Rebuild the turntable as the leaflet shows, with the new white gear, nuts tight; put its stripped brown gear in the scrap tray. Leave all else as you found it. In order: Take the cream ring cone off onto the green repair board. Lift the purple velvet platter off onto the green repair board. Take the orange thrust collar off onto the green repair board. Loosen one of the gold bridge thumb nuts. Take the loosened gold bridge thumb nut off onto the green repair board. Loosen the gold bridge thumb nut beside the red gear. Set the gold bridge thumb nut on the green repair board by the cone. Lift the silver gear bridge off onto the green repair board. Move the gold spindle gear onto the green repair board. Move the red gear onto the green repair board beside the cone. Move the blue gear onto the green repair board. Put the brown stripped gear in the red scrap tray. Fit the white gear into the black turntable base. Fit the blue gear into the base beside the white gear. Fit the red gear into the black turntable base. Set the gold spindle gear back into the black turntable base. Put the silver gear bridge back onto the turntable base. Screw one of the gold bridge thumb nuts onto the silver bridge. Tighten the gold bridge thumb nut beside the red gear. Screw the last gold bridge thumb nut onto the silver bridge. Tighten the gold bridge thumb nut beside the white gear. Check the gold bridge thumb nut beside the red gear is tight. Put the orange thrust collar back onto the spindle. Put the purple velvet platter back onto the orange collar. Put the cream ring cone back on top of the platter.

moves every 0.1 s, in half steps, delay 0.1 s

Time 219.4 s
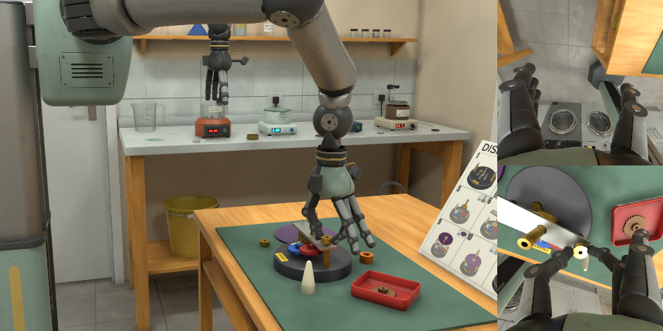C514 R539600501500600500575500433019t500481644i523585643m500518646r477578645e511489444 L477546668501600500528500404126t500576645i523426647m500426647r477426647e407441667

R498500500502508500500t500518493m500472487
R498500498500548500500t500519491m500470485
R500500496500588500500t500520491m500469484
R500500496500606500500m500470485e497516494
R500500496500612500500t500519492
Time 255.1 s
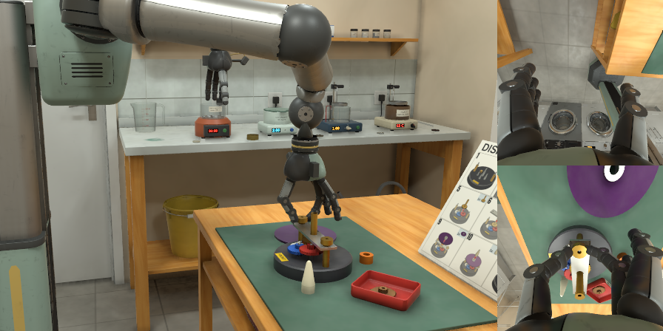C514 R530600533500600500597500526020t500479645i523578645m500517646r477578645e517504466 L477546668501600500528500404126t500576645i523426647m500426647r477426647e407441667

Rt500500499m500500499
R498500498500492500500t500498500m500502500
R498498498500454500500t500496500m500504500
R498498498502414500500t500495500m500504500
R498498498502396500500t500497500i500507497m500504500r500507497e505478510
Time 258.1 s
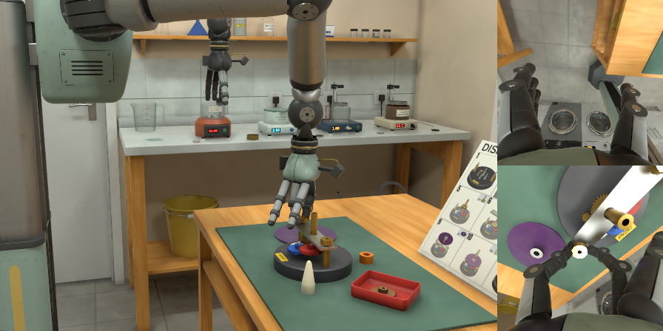C514 R529600533500600500442500419020t500480645i523602630m500517646r477601631e519485473 L476547668501600500528499404126t500576645i523426647m500426647r477426647e408441667

R498498498500608498500t500521491i500494505m500471485r500492506
R498498498500606500500i500494505m500472486
R496498498500606500500i500493505r500494504e499520494
R496498498500608498500t500520492i500493505r500494504
R496496500500608498500t500519492m500473487r500493504
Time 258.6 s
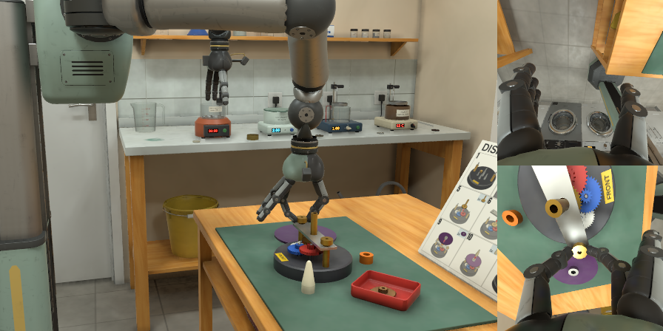C514 R529600533500600500400500506017t500481644i523593637m500516646r477591638e519492469 L477547668501600500528499404126t500576645i523426647m500426647r477426647e408441667

R496498500500608500500i500496502
R498498500500606500500i500498501m500474487r500496502
R498498500500608500500t500519492i500498501r500496502e498520496
R498498500500608500500i500496502m500475488r500495502
R498496500500606500500
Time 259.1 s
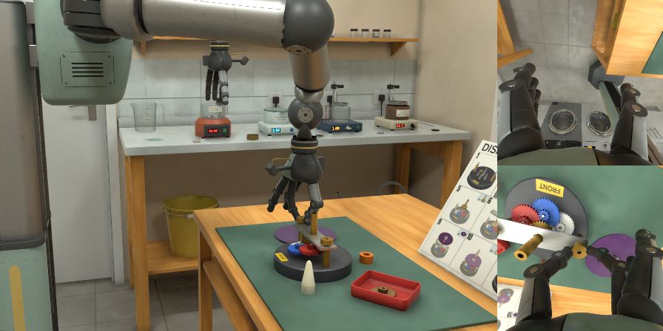C514 R529600533500600500452500588017t500480644i523587641m500515646r477584643e518499467 L477546668501600500528499404126t500576645i523426647m500426647r477426647e407441667

R498498500500608498500r500496502e500500502
R498498500500608498500i500497502e503490508
R498496500500610500500
R498496500500610500500e500500502
R498498500500608500500t500514495i500499500m500481492
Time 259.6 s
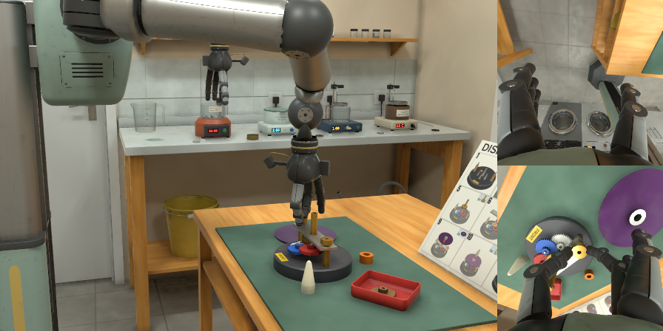C514 R530600533500600500549500587018t500480644i523582644m500516646r477578645e518501466 L477547668501600500528499404126t500576645i523426647m500426647r477426647e407441667

R498496500500606500500t500505499i500501499m500493498e498512500
R498496500500598500500t500499500m500500501
R498498500500562500500m500500499
R498498500500512500500t500499499m500500499
R498498498500456500500m500500499e503490506
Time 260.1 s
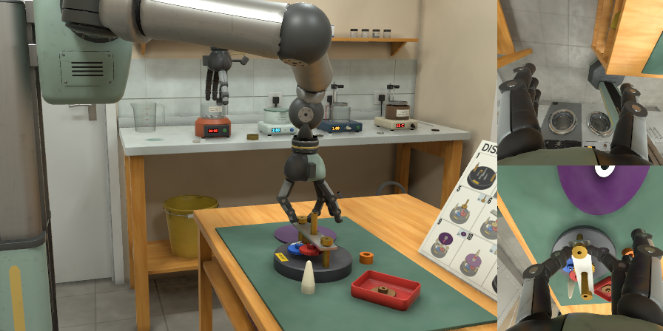C514 R530600533500600500598500519021t500478645i523582643m500517647r477578645e517503466 L477546668501600500528500404126t500576645i523426647m500426647r477426647e408441667

R498498498500414500500t500497500m500502500
R498498498500396500500t500495500i500507496m500506500r500508496e505478511
R496500498502392500500t500494500i500513492m500507500r500514492
R498498498502394500500i500513491m500505500r500515491
R498498496500394500500t500499500i500512491r500513491e503478510
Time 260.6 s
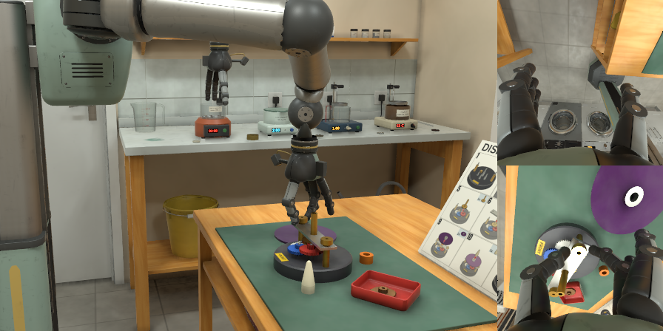C514 R529600534500600500560500580030t500474644i523588640m500522646r477584642e518499467 L476547668501600500528499404126t500576645i523426647m500426647r477426647e407441667

R498498496500394500500i500509493r500512491
R498498498500394502500r500509493e504474516
R498500498500392502500i500504497
R498498496502394500500
R496498496502394500500
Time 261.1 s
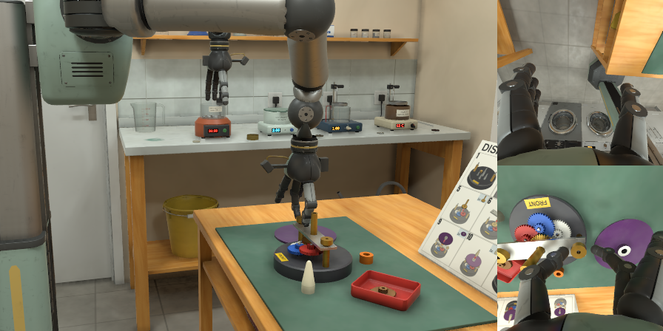C514 R529600534500600500474500597034t500473644i523601630m500525646r477601631e519493470 L477546668501600500528499404126t500576645i523426647m500426647r477426647e408441667

R500498496500394500500r500501499e503474514
R498500496500394500500
R498498496500392500500e502470514
R498498496500392500500
R500498498500394502500
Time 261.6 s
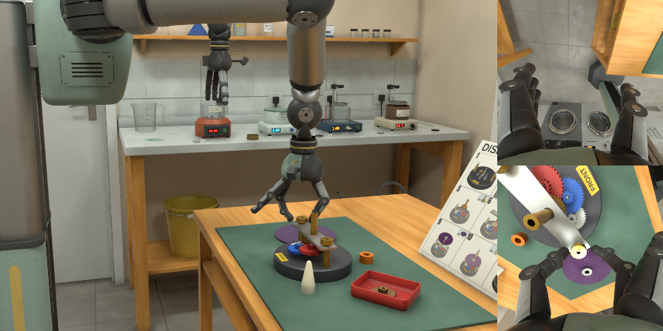C514 R529600533500600500402500519034t500473644i523603629m500525646r477602629e519486473 L477547668501600500528499404126t500576645i523426647m500426647r477426647e407441667

R500498496502394502500e500492504
R500498496502396500500m500499500
R500500496502394500500t500504500m500496500e500502500
R500500498500400500500t500508500
R500498496500438500500t500506500m500496500
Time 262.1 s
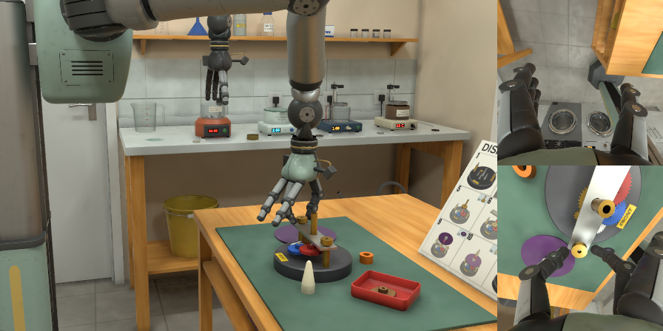C514 R529600533500600500431500428032t500474644i523603629m500524646r477602629e519483474 L477547668501600500528499404126t500576645i523426647m500426647r477426647e408441667

Rm500496500
Rt500504500m500496500
R498500498t500499500m500496500
R498500498500500500500t500502499m500497499
Rt500510496i500497502m500485494r500496504
R498498498500524500500t500519492i500494505m500474487r500494505
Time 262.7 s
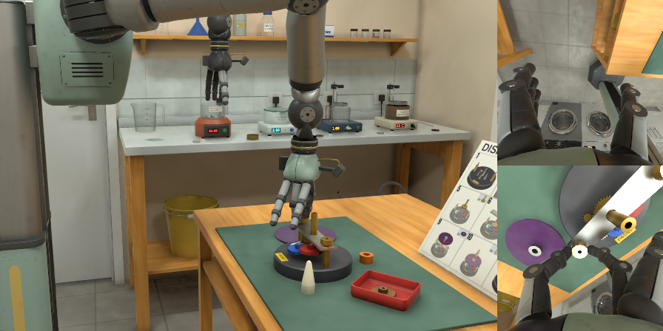C514 R529600533500600500453500412022t500479645i523603629m500518646r477602629e519482475 L477546668501600500528499404126t500576645i523426647m500426647r477426647e407441667

R498498498500568500500t500522490i500492506m500470484r500494505
R498498498500598500500t500521491i500494505r500494505
R496498498500606498500t500521491i500496503m500470485r500494505
R496498498500606498500i500498501r500493505
R496498498500606500500
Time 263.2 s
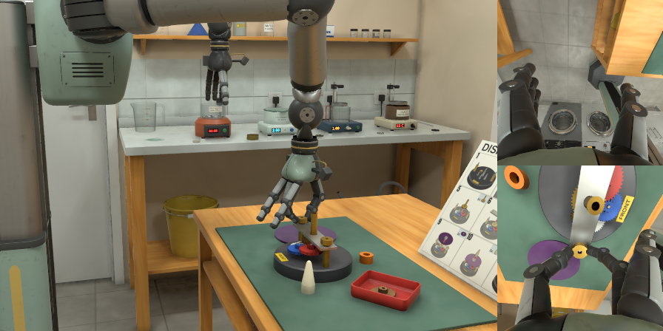C514 R529600533500600500410500457017t500481644i523591639m500516645r477595636e519487472 L477547668501600500528499404126t500576645i523426647m500426647r477426647e407441667

R496498498500606500500e499522492
R496498500500606500500i500496502r500496503
R496498500500604500500i500494503r500495503
R496496500500606500500
R496498500500608500500i500494503r500499500e498520496
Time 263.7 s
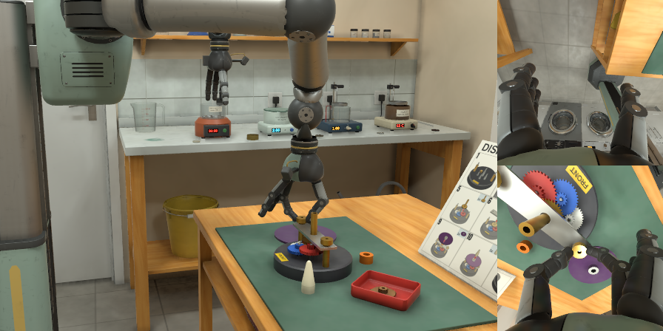C514 R529600533500600500415500552017t500481644i523586641m500516645r477587641e519494468 L477547668501600500528499404126t500576645i523426647m500426647r477426647e407441667

R496498500498606500500i500494503r500499500
R498498500498604500500r500498501
R498498500500604498500i500496502r500496502
R498496500500606498500e500514500
R498496500500606500500e503496506
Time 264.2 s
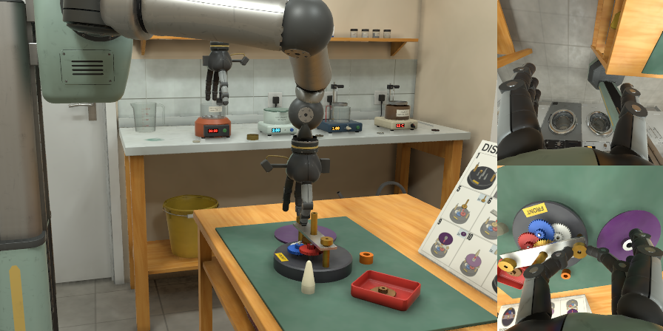C514 R529600533500600500499500600017t500481644i523579645m500516645r477583643e518500467 L477547668501600500528499404126t500576645i523426647m500426647r477426647e408441667

R498496500500606500500r500497501
R498498500500606498500e500500504
R498496500500606498500t500511496m500484494r500499500e503490508
R498496500500608500500t500499500m500499500r500502499
R498498500500582500500m500501500
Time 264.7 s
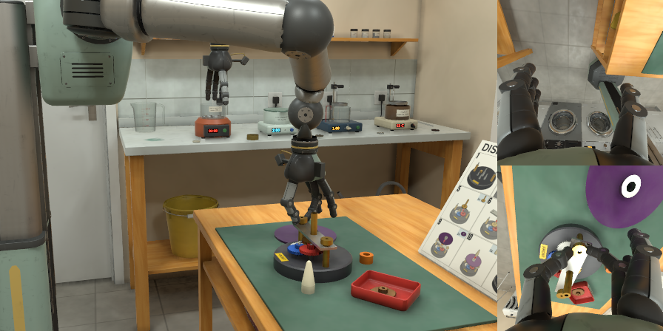C514 R530600533500600500584500555018t500481644i523578645m500516645r477579644e518500467 L477546668501600500528500404126t500576645i523426647m500426647r477426647e407441667

R498498500500538500500
R498498498500484500500t500500499
R498498498500432500500t500499500m500500499e503484508
R498498498500402500500t500496500m500503500
R498498498502394500500t500496500m500504500
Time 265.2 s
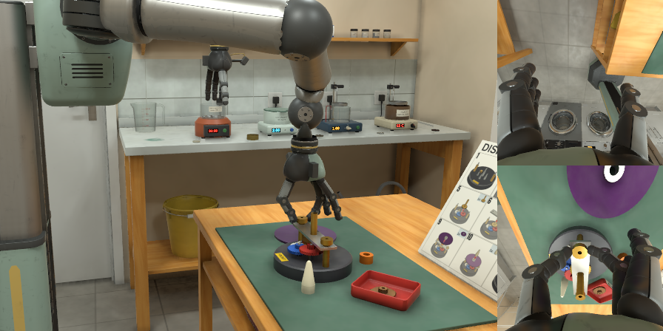C514 R529600533500600500591500542022t500478644i523578645m500518646r477581644e518500467 L477546668501600500528499404126t500576645i523426647m500426647r477426647e407441667

R498500498502394502500t500496500m500503500e503480508
R498500496500392500500t500499500i500503498r500503499
R498498498500394500500i500514492m500502500r500511494
R498498498500396500500i500516491m500502501r500514492e504474516
R498498496500394500500t500500501i500516490m500502501r500513491
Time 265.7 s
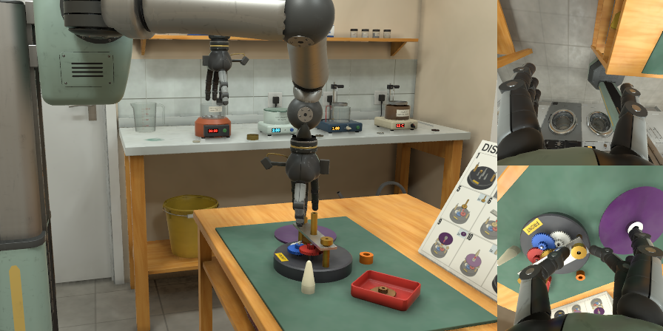C514 R529600534500600500512500599030t500475644i523581643m500522646r477585642e519495469 L477547668501600500528499404126t500576645i523426647m500426647r477426647e408441667

R496498496500394502500t500499501i500513491r500510492
R498498496502394502500i500509493m500501500r500508494
R500498496502396500500e501472512
R500500496500396500500i500502498r500503497
R498498496500394500500i500503497
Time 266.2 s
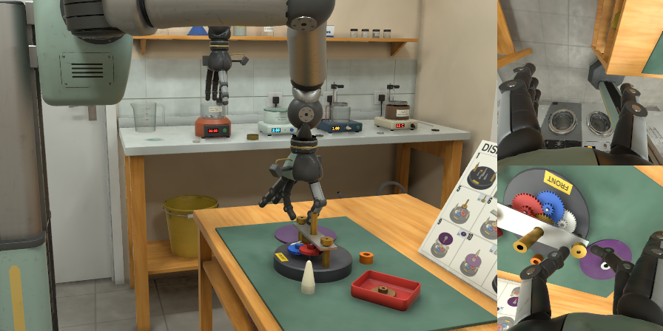C514 R529600533500600500423500564033t500474645i523600631m500524647r477601631e519488472 L477546668501600500528499404126t500576645i523426647m500426647r477426647e407441667

R498498496502394500500r500501499
R500498496502396500500e499490510
R500500496500396500500
R500498496500394500500e500502504
R500498498500392500500t500504500i500502498m500497500
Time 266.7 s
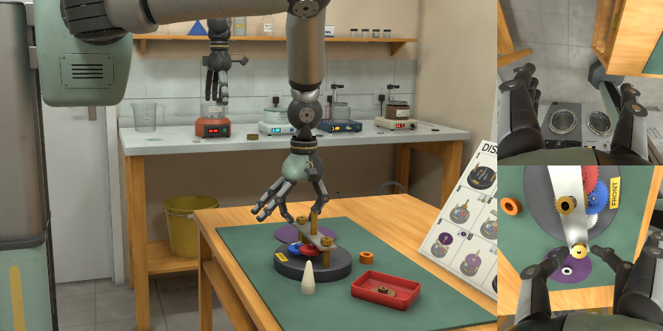C514 R529600533500600500405500470033t500474645i523600631m500524647r477602629e519483475 L476547668501600500528499404126t500576645i523426647m500426647r477426647e407442667

R498500496500392502500t500506500m500495500e502506496
R500498498502418500500
R500500498502462500500t500506500i500503497m500495500
R498498498500490500500m500495500
Rt500505498i500503498m500493498r500499501
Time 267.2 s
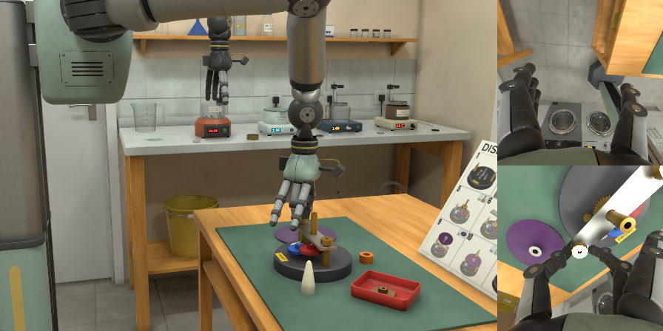C514 R529600533500600501453500412023t500479645i523599632m500520647r477602629e519483474 L477547668501600500528499404126t500576645i523426647m500426647r477426647e408441667

Rt500513494i500500499m500481492r500495504
Rt500520491i500496503m500473486r500494505
R498498496500508500500t500517493i500494505m500477489r500494505
R498498498500546500500t500518493i500494505m500475489r500494505
R496498498500586500500t500519492i500494505m500475488r500493505
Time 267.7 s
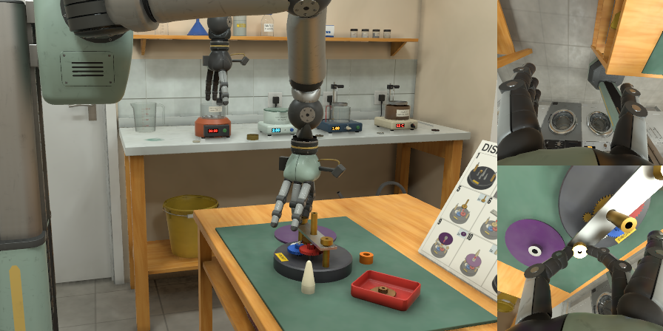C514 R529600533500600500452500413018t500481645i523597634m500516646r477597634e519483474 L477547668501600500528499404126t500576645i523426647m500426647r477426647e408441667

R496498498500602498500i500493505m500474488r500493505
R496498498500606498500i500494504r500493504
R496498498500606500500i500497502m500475488r500493504
R496498498500606500500t500518493i500498501r500493504
R496498498500606500500i500497501m500475489r500493504e499524494
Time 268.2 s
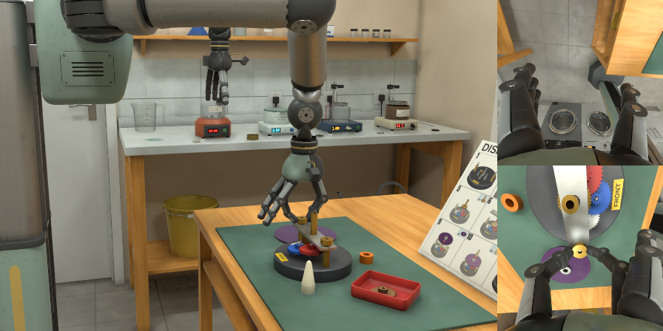C514 R529600533500600500401500485018t500481645i523588640m500516646r477587640e519491470 L477547668501600500528499404126t500576645i523426647m500426647r477426647e407441667

R496496500500606500500m500476489r500493503
R496496500500608500500i500496502r500495502
R496498500500608500500i500494503r500497501e498520496
R496498500500606500500t500518493i500494503m500478490
R498498500500606500500
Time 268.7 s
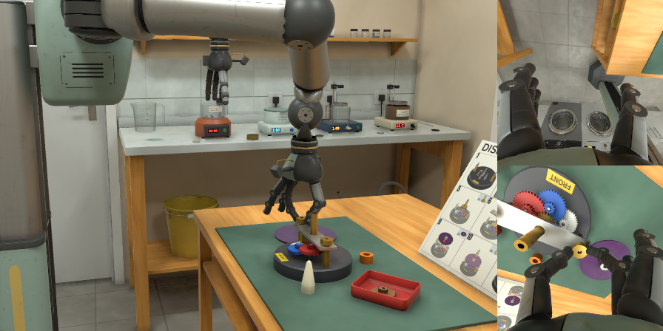C514 R529600533500600500428500569018t500481645i523584642m500516646r477579645e518497467 L477546668501600500528499404126t500576645i523426647m500426647r477426647e407441667

R498496500500606500500t500517493i500497501
R498496500500606500500e500508504
R498498500500608500500e503494508
R498496500498608498500
R498496500500608498500e500500504
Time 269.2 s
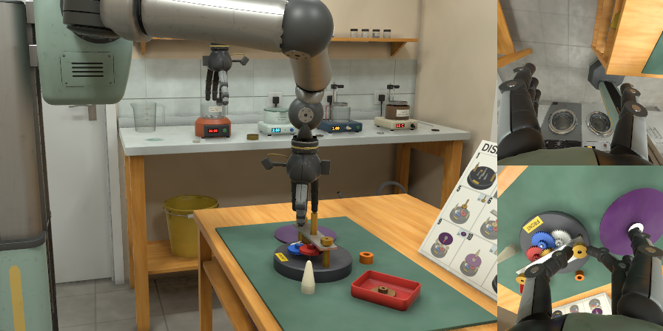C514 R530600533500600500529500596018t500481645i523578645m500516646r477578645e518500467 L477547668501600500528499404126t500576645i523426647m500426647r477426647e407441667

R498498500500608500500t500513495m500484493e500498502
R498496500500608500500t500504498m500494498
R498496500500598500500t500499500m500501500
R500498500500560500500
R500498500500510498500t500499500e503494506
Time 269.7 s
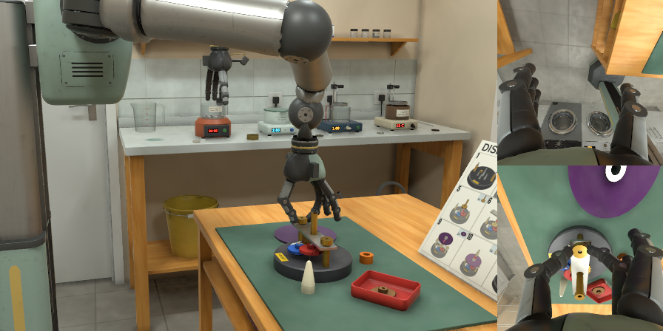C514 R529600533500600500596500527020t500480645i523578645m500518646r477578645e518503466 L477546668501600500528499404126t500576645i523426647m500426647r477426647e407441667

R498498500500456498500t500499500m500500499
R498498500500414500500t500497500m500502500
R498498498500396502500t500495500i500508496m500506500r500508496
R498498496502392502500t500495500i500514492r500514493e503480506
R498500496502394500500i500514492m500504501r500514492
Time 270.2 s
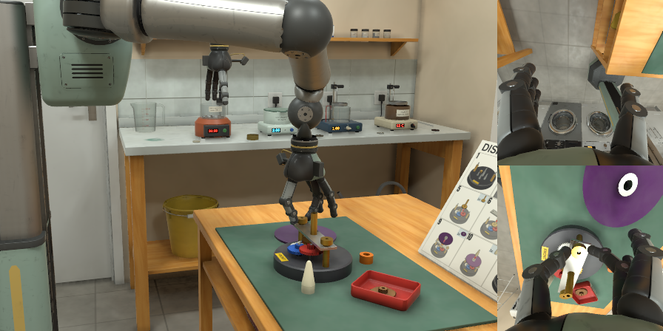C514 R529600534500600500575500566026t500476645i523579644m500520646r477579644e518500467 L476546668501600500528499404126t500576645i523426647m500426647r477426647e407441667

R498498496500394500500t500499500i500513492r500513491
R496500496500394500500i500510493r500511491e503476512
R498498498500394500500i500509493r500509493
R498498498500394500500i500506495
R498498496500396502500r500503498e502478514
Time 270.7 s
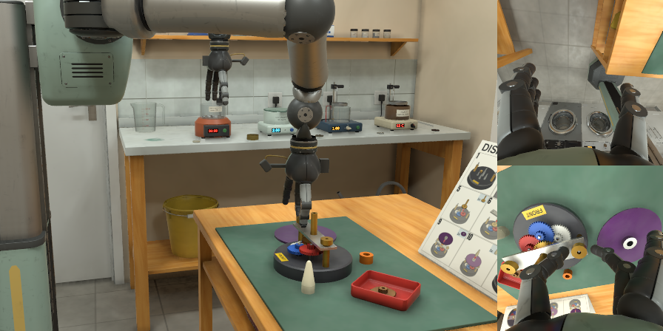C514 R529600533500600500483500599033t500473645i523598633m500524647r477599632e519493469 L477547668501600500528499404126t500576645i523426647m500426647r477426647e407441667

R497498494500394502500i500502498
R498498496502394500500
R498500496502392500500e501472512
R498498496500394500500
R500498498500394500500
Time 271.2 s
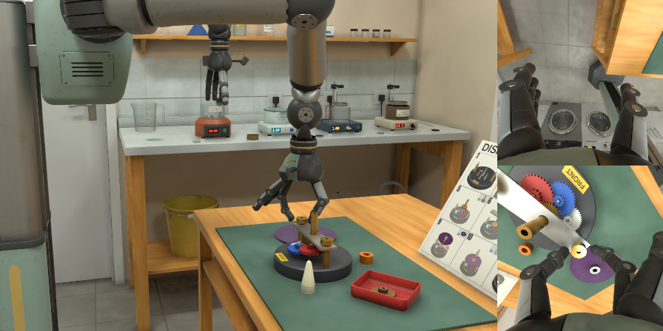C514 R529600533500600500408500539033t500473645i523602629m500524647r477602629e519487472 L477547668501600500528499404126t500576645i523426647m500426647r477426647e408441667

R500498496500394502500e501488506
R500498496502394502500
R500500496502394500500t500502500m500498500e499494508
R500498498502394500500t500506500m500495500e500504500
R500498496500400500500m500495500
